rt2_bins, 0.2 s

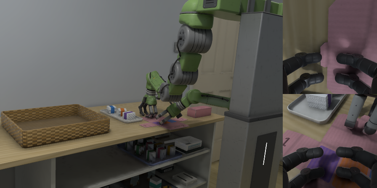R 459 33 817, 63 40 -66, 53 -84 0, 18, tips 18 -17 131, 18 17 131, -18 17 130, -18 -17 130. L 595 18 801, 14 1 -99, -99 -8 -14, 22, tips 18 17 130, 18 -20 132, -18 -17 130, -18 17 130. Base. Camera -723 1012 1242, 80 -57 -18, -57 -82 6

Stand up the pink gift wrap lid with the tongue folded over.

0 128 128 128 128 128 128 217 128 128 128 128 128 128 128 128 128 128 127 128 123 128 128 128 128 128 236 128 128 129 128 129 127 128 128 128 128 128 128 128 128 128
